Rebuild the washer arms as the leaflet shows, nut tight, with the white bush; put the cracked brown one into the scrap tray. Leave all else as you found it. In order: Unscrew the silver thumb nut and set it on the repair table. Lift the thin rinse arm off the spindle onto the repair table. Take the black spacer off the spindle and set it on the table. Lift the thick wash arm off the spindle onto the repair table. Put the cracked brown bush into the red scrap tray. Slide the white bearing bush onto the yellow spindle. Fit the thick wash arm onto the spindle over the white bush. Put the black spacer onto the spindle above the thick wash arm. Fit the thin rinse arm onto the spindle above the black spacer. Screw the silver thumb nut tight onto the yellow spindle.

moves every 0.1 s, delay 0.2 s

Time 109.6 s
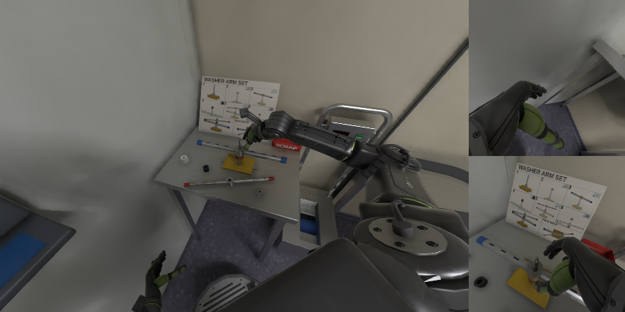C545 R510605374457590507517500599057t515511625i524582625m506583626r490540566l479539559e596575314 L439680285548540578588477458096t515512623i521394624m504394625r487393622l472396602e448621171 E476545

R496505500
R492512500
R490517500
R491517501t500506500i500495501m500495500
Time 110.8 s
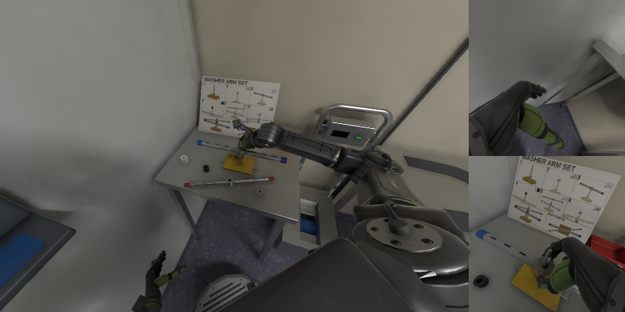C545 R505615375457590507517500599040t515519625i524573626m506573626r490540566l479539559e591580315 L439680285548540578588477458096t515512623i521394624m504394625r487393622l472396602e448621171 E476545

R499498499t503532489i498482495m500483494r500500497l501500497
R499490499t503535488i498481495m500483494l501500497
R499481499t503535488i498480495m499482494r500500497l501500497
R499471499r500500497e501488505
R499467499t505535488l500500498
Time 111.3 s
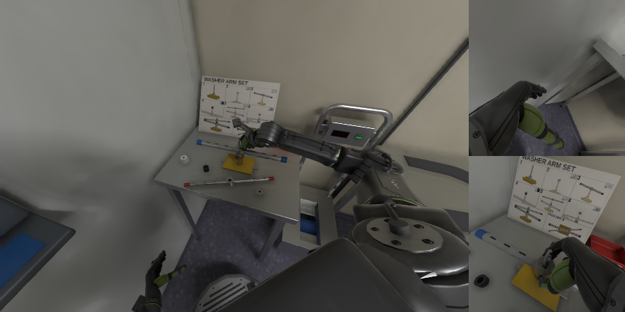C545 R505613375457590507517500599036t514521624i524572625m506572625r490540563l479539556e591580315 L439680285548540578588477458096t515512623i521394624m504394625r487393622l472396602e448621171 E476545

R500465499r500500497l500500498
R500464499
R499465499t506535487r500501497l500501498
R499468500
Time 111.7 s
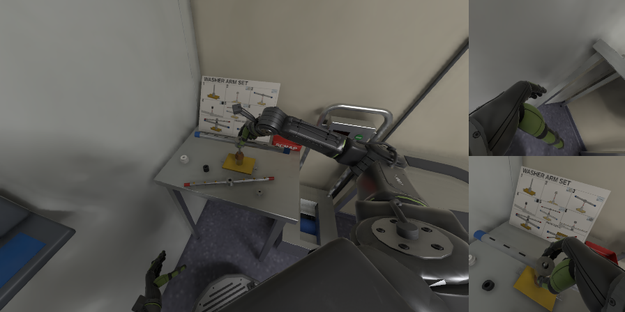C545 R505601375457590507517500599035t514521624i524571626m505572625r491540560l479539554e591575317 L439680285548540578588477458096t515512623i521394624m504394625r487393622l472396602e448621171 E476545

R501476505
R505486512m500483494r499501499l500501499
R509502521
R512516529
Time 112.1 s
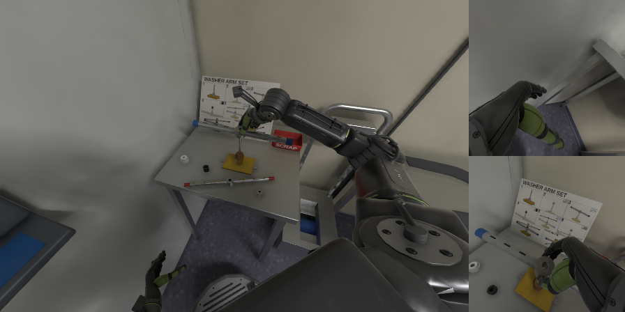C545 R506590376457590507517500599035t515521624i524572626m505571625r491541558l479540552e589572320 L439680285548540578588477458096t515512623i521394624m504394625r487393622l472396602e448621171 E476545

R513528531i497480494r500501499l500501499
R512534530
R511539525e499510497
R509542521e497510498
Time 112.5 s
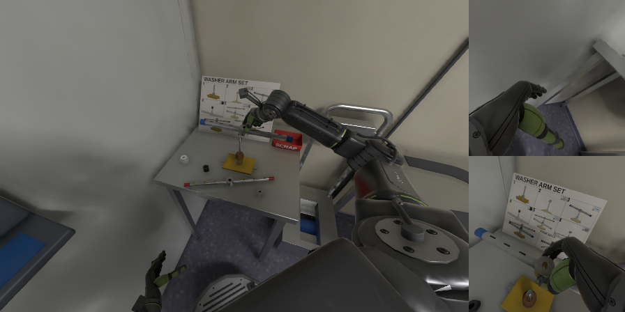C545 R511598389457590507517500599035t515521624i524572626m506571625r490542557l478541551e589573319 L439680285548540578588477458096t515512623i521394624m504394625r487393622l472396602e448621171 E476545

R507544517e495513498
R505545513e494515498
R504540508
R502534503
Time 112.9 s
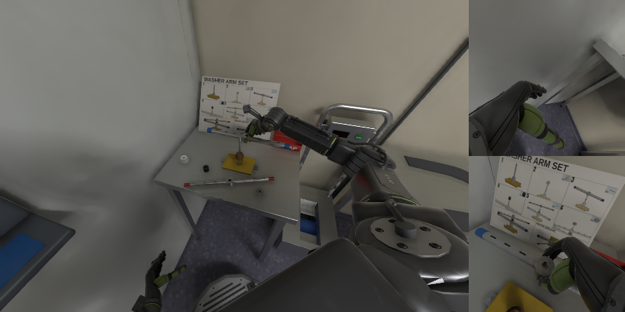C545 R515618398457590507517500599035t515521624i524572626m506571625r490542556l478542551e588578318 L439680285548540578588477458096t515512623i521394624m504394625r487393622l472396602e448621171 E476545

R501524500
R499517499t503527492i498485496m500487496r500501499
R499508499t501509498i499495499m500496499r500501500
R500502498500501500500t500499500i500501500m500501500r500499500
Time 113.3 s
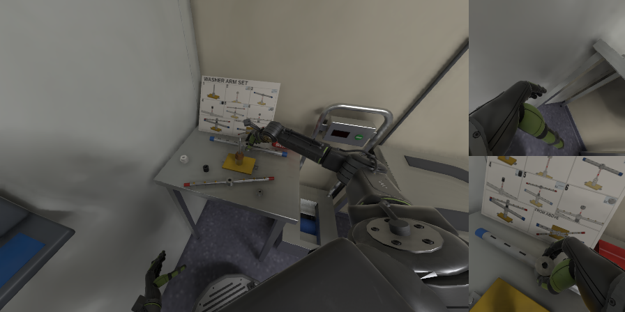C545 R516632400457590507516500599035t515521624i524572626m506571625r490542556l478542551e586584317 L438680285548540578588477458096t515512623i521394624m504394625r487393622l472396602e448621171 E476545

R500499498t500497500i500503500m500503500r500499500
Rt500496500i500505500m500505500
Rt500490500i500512500m500513500r500499504l500498504
Rt500492500i500508500m500509500l500499503
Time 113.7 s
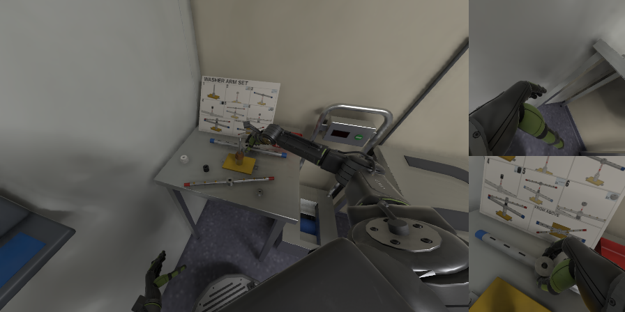C545 R516633400457590508517500598041t515518624i524574626m506574625r490542556l478542551e585585317 L439680285548540578588477458096t515512623i521394624m504394625r487393622l472396602e448621171 E476545

Rt500495500m500505500r500499507l501498506
R500497499t501500500l501499503
R504487497t500501500r500500504l500500502
R508476493500502500500m501499500r500500502l500500502
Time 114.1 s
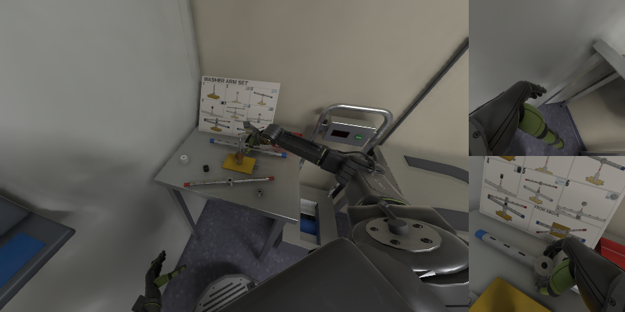C545 R516633400457590507517500598058t515510624i524583626m506583625r490540562l479540555e585585317 L439680285548540578588477458096t515512623i521394624m504394625r487393622l472396602e448621171 E476545

R507467482501506500500r500500502
R502463469501510501500t500505500i500496500m500495500r500500502l501499503
R497463461501512502500m500495500
R492467457500513502500t500505500i500496500m500495500e510491496
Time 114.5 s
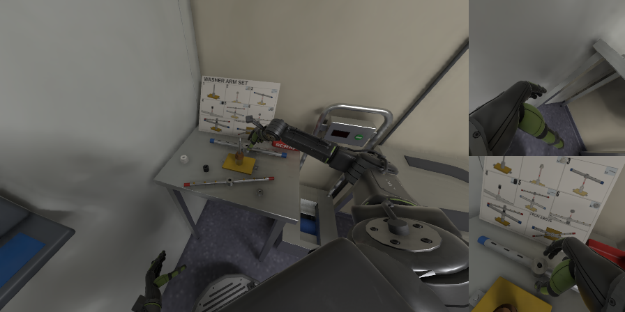C545 R518623395457590511523499597056t515511624i524583626m507582625r490540565l478539558e590582315 L439680285548540578588477458096t515512623i521394624m504394625r487393622l472396602e448621171 E476545

R487474456500512502500t500501500m500499500
R485482460500511501500t500509499i499494499m500495499r500500499l500500499
R484495472500507501500t500502500i500497500m500499500r499500500l500501500
R486504484500504501500t501511499i500494499m500494499r500500499l500501499
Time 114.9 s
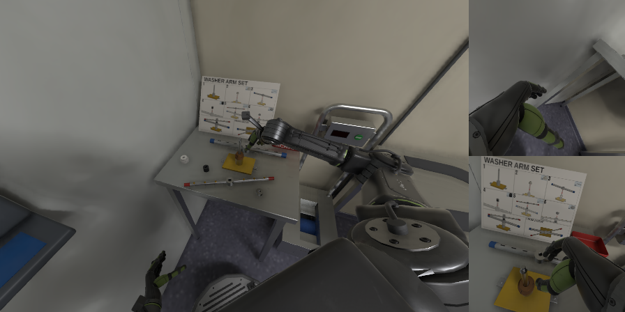C545 R515610378457588520541499591047t515516624i524578626m506577625r490540566l479539560e594579313 L439680285548540578588477458096t515512623i521394624m504394625r487393622l472396602e448621171 E476545

R491506493t500498500i500501500m500501500r500500501l500500501
hold
hold
hold
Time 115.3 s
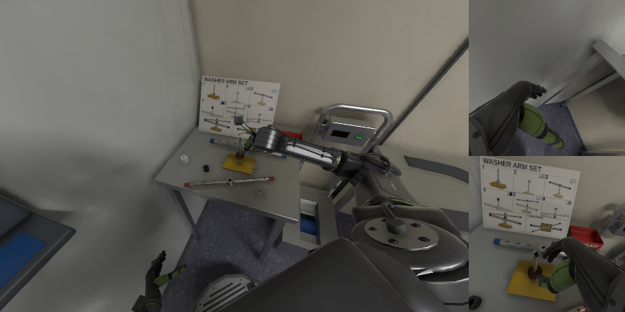C545 R510611372457587522546500589037t516522624i523574625m506574625r490540566l479539559e591582314 L439680285548540578588477458096t515512623i521394624m504394625r487393622l472396602e448621171 E476545

Rr500500499
Rt500496501i500505501m500496498
Rt500487502i498514502m499481487
Rt500477501i495522501m499473471
Rt500475498i494521498m500474456
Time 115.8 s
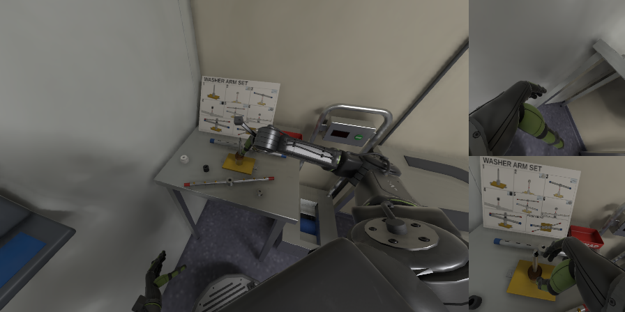C545 R510611372457587522546500589045t515516625i523578626m506573624r490540566l479539560e591582314 L439680285548540578588477458096t515512623i521394624m504394625r487393622l472396602e448621171 E476545

Rt500482497i494516496m501488466
Rm501495480
Rm500499492
hold
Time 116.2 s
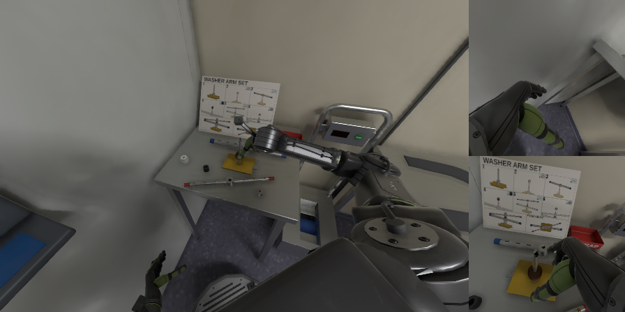C545 R510611372457587522546500589067t515490624i517601626m506545579r490540566l479539560e591582314 L439680285548540578588477458096t515512623i521394624m504394625r487393622l472396602e448621171 E476545

Rt500499500
hold
hold
hold
R496505501t500506502i499495501
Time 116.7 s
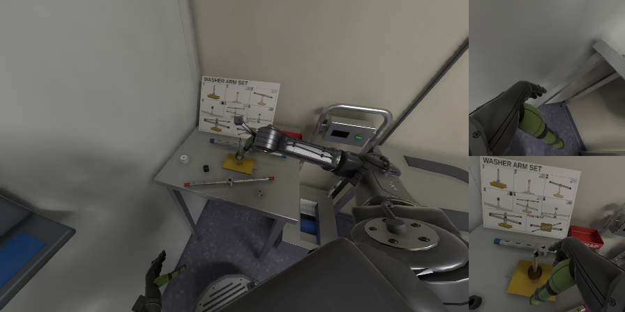C545 R510611372457587522546500589071t515488623i516603625m506544574r490540566l479539560e591582314 L439680285548540578588477458096t515512623i521394624m504394625r487393622l472396602e448621171 E476545

R492512503500501499500
R490516504t500506501i500496500
R490516504500500500500t500505500i500501499
R492515503
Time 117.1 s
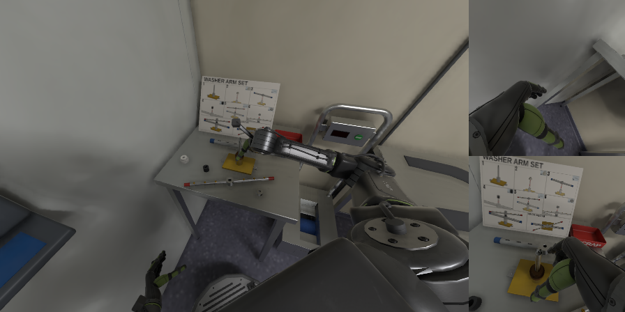C545 R508615373457588522546500589062t515492624i515595627m506544574r490540566l479539560e589584315 L439680285548540578588477458096t515512623i521394624m504394625r487393622l472396602e448621171 E476545

R493512502
R496507501t500502499i500504498
R498501500t500504500i500504498
Rt500505500i500509498
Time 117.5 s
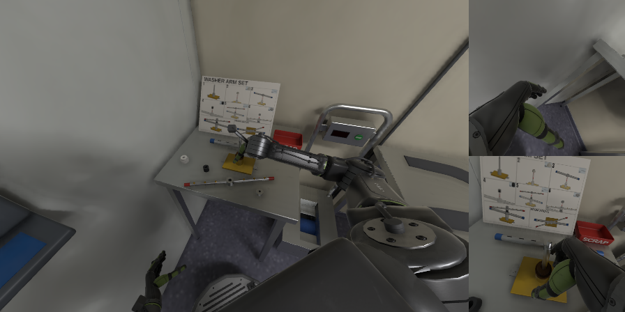C545 R505621375457588522546500589057t515497624i515593627m506544574r490540566l479539560e586588315 L439680285548540578588477458096t515512623i521394624m504394625r487393622l472396602e448621171 E476545

Rt500506500
Rt500505500
Rt500505500
Rt500505500
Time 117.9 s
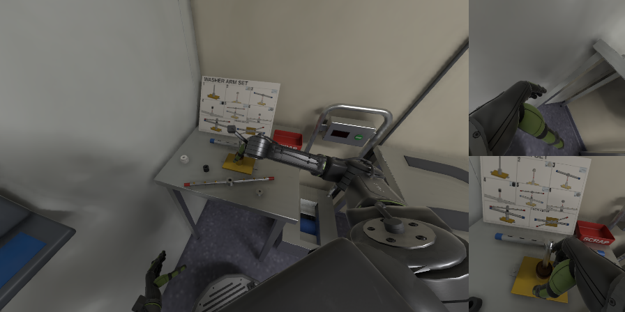C545 R505621375457588522546500589054t515503624i515600626m506544574r490540566l479539560e585588315 L439680285548540578588477458096t515512623i521394624m504394625r487393622l472396602e448621171 E476545

Rt500505500
Rt500504500
Rt500504500
Rt500504500
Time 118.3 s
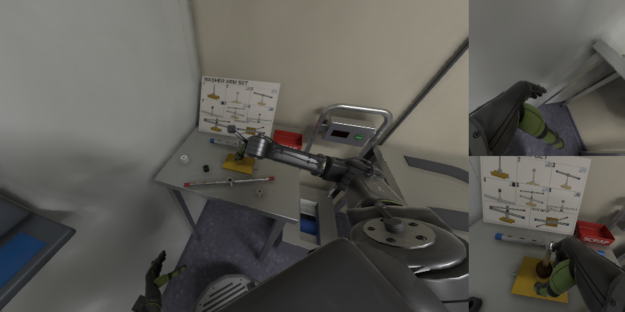C545 R505621375457588522546500589048t515509624i515601625m506544574r490540566l479539560e585588315 L439680285548540578588477458096t515512623i521394624m504394625r487393622l472396602e448621171 E476545

Rt500504500
hold
Rt500503500
hold
Rt500499500i500498501
Rt500504500i500493502m500500499r500500499l500500498
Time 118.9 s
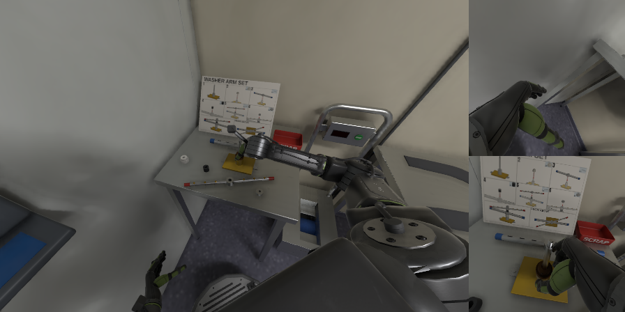C545 R505621375457588522546500589043t515515624i515601625m506544574r490540566l479539560e585588315 L439680285548540578588477458096t515512623i521394624m504394625r487393622l472396602e448621171 E476545

Rt500502500i500497500m500500501r500500501l501500500
Ri500498499r500500501
Rt500501500i500501499m500500501r500500501l500500501
hold
Rt500501500i500504498
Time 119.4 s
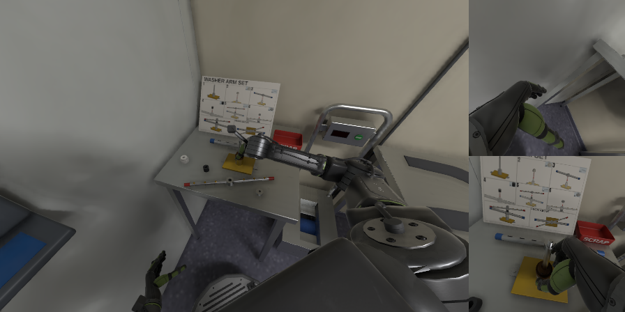C545 R505621375457588522546500589037t515517624i515594627m506543574r490540566l479539560e585588315 L439680285548540578588477458096t515512623i521394624m504394625r487393622l472396602e448621171 E476545

Rt500501500i500504498
Rt500502500i500504498
Ri500509498
Rt500501500i500505499m500500499r500500499
Rt500506499i500498500m500500497r500500497l500501498
Rt500502500i500499499m501500500r499500500l501500500
Rm500500501r500500501
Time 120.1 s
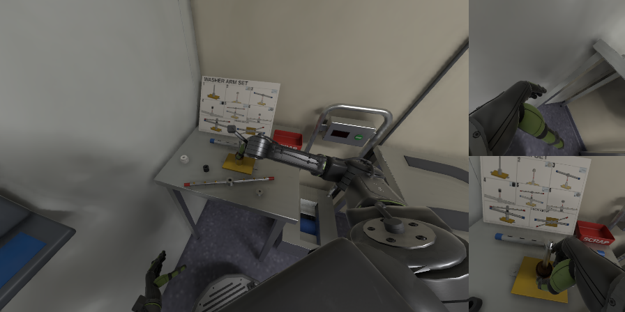C545 R505621375457588522546500589037t515519624i515598626m506543575r490540566l479539560e585588315 L439680285548540578588477458096t515512623i521394624m504394625r487393622l472396602e448621171 E476545

Rt500500501i500500499l500500501
Rt500501500i500497499
Ri500495500
Rt500502500i500495500
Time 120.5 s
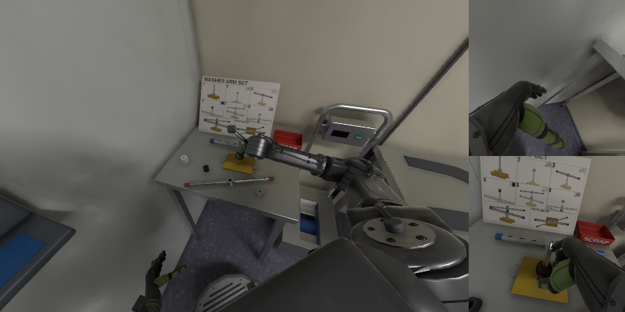C545 R505621375457588522546500589033t515521625i515595626m506543574r490540566l479539560e585588315 L439680285548540578588477458096t515512623i521394624m504394625r487393622l472396602e448621171 E476545

Ri500494500
hold
Rt500502500i500495500
Rt500503500i500494500
Rt500503500
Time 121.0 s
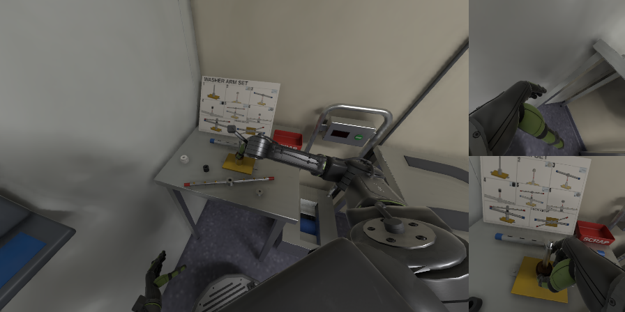C545 R505621375457588522546500589027t515523625i515587625m506544574r490540566l478539560e585588315 L439680285548540578588477458096t515512623i521394624m504394625r487393622l472396602e448621171 E476545

Rt500503500i500495500
Rt500498500i500495500
Ri500495500
Ri500495500
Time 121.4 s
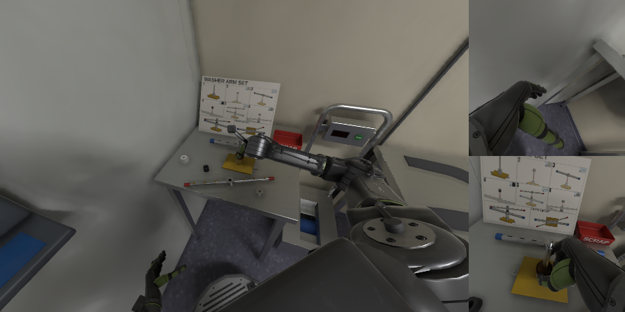C545 R505621375457588522546500589022t515525625i515581625m506544574r490540566l478539560e585588315 L439680285548540578588477458096t515512623i521394624m504394625r487393622l472396602e448621171 E476545

Ri500495500
Ri499495500
Ri499496500
Ri500495500
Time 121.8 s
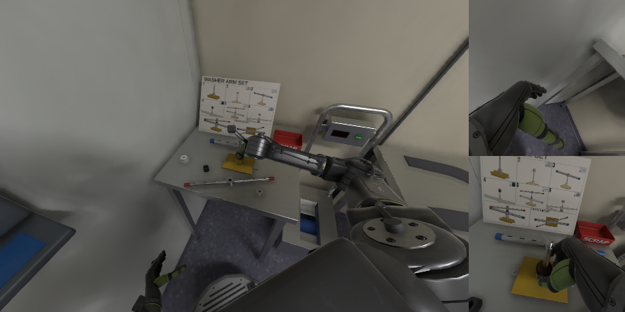C545 R505621375457588522546500589021t515523625i516575625m506543574r490540566l478539560e585588315 L439680285548540578588477458096t515512623i521394624m504394625r487393622l472396602e448621171 E476545

Ri500495500
Ri500495500
Rt500504499i500497499
Rt501508498i501494498m500500498r500500498l501500498
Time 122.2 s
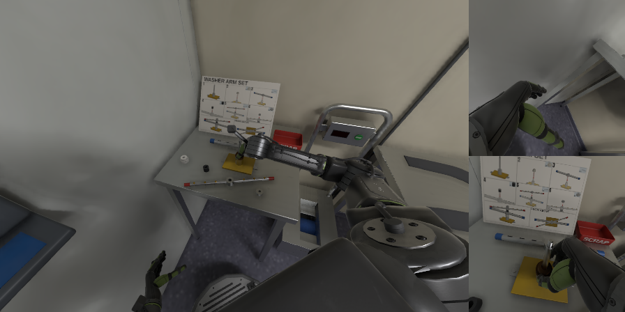C545 R505621375457588522546500589020t515522625i515570626m506543574r490540566l478539560e585588315 L439680285548540578588477458096t515512623i521394624m504394625r487393622l472396602e448621171 E476545

Rm500500497r500500497
Rt500506499m500500497l501500497
Rm500500497r500500497
Rm500500497r500500497l500500498
Rm500500497r500500497l500500498
Rm500500497r500500497l500500498
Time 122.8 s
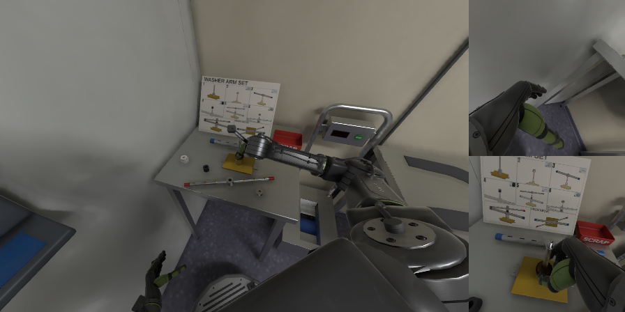C545 R505621375457588522546500589014t515526624i516567624m506544571r490540563l479539557e585588315 L439680285548540578588477458096t515512623i521394624m504394625r487393622l472396602e448621171 E476545

hold
Rm500500497r500501498l500501498
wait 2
R500488500m500501500r499501499
R500476500e500489506
